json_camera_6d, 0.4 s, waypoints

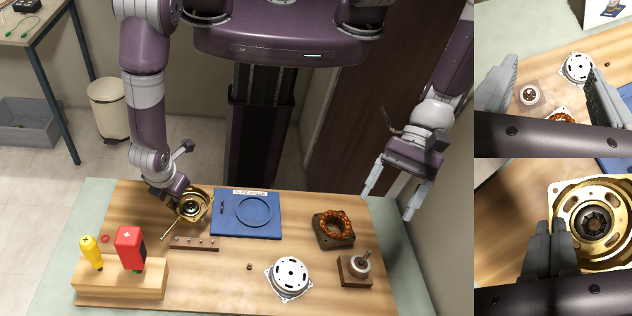R -157 93 846, 6 45 89, 89 38 -25, 6. L 285 89 638, -43 90 10, -84 -44 32, 73. Base. Camera 800, 7 -67 -73
{"right": {"position": [-0.157, 0.093, 0.846], "rotation": [0.449, -0.810, 0.376, 0.891, 0.379, -0.248], "gripper": 0.006}, "left": {"position": [0.285, 0.089, 0.638], "rotation": [-0.329, -0.054, -0.943, -0.840, -0.439, 0.319], "gripper": 0.073}, "base": [0.000, 0.000, 0.000]}

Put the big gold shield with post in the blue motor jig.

{"right": {"position": [-0.063, 0.078, 0.865], "rotation": [0.774, -0.600, 0.201, 0.606, 0.610, -0.511], "gripper": 0.000}, "left": {"position": [0.285, 0.088, 0.638], "rotation": [-0.328, -0.055, -0.943, -0.840, -0.439, 0.318], "gripper": 0.073}, "base": [0.000, 0.000, 0.000]}
